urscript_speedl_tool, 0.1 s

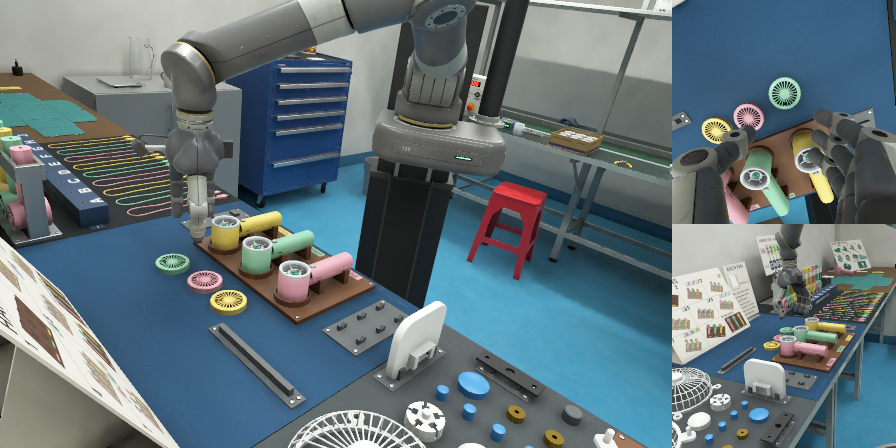R -215 401 823, 0 100 2, -32 -2 95, 74, tips 0 -50 176, 30 48 178, 0 48 178, -30 48 178. Base. Camera 502, 5 42 91, 99 -12 0

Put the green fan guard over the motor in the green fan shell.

speedl(in_tool([0.124, 0.004, 0.095, 0.00, -0.09, 0.23]), a=5)
rq_move(129)
set_thumb([0.000, 0.000, 0.000])
set_index([0.000, 0.000, 0.000])
set_middle([0.000, 0.000, 0.000])
set_ring([0.000, 0.000, 0.000])
set_base([0.000, 0.000, 0.00])
